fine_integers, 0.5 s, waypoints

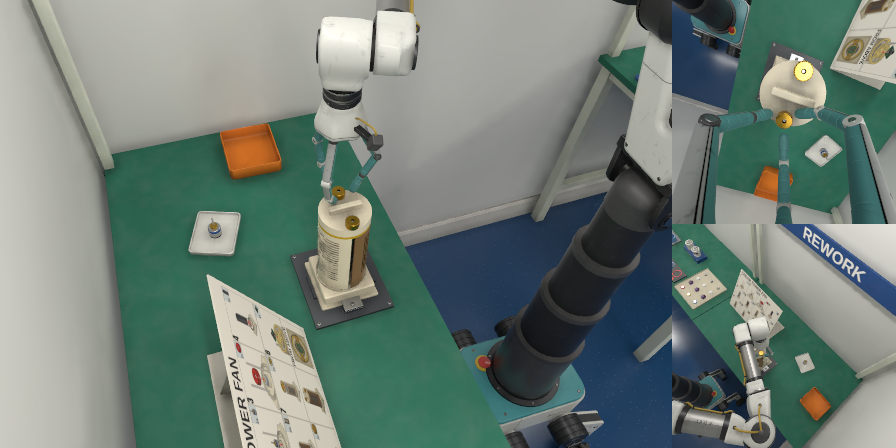R 482 -207 255, 0 0 -100, 99 -14 -1, 37, tips 0 -25 199, 22 12 199, -22 12 199. Base. Camera 701 428 979, -20 -60 -78, -96 29 3
48219,-20662,25541,-23664,-20599,44,3680,0,-2500,19947,2150,1211,19948,-2151,1215,19949,0,0,0

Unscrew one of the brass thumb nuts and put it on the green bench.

48219,-20662,24941,-23677,-20615,-3,3662,0,-2437,19884,2206,1252,19960,-2206,1253,19960,3,54,1
